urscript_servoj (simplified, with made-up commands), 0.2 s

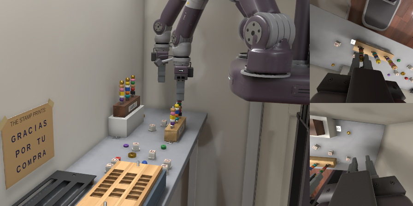R joints 22 28 26 93 0 33 -34, 431 -339 161, 0 0 -100, 21 -98 0, 26. L joints -52 34 31 80 0 35 -122, 325 -150 128, -1 0 -100, -12 99 1, 15. Torso joints 766. Base. Camera 183 1201 424, 17 -96 -23, -98 -18 2
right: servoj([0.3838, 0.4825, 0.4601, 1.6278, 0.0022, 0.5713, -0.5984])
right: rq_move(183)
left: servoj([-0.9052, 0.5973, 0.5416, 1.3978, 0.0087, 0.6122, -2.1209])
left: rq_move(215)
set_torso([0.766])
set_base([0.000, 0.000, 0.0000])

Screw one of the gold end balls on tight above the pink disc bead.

left: servoj([-0.9050, 0.5983, 0.5407, 1.3965, 0.0091, 0.6146, -2.1216])
left: rq_move(186)
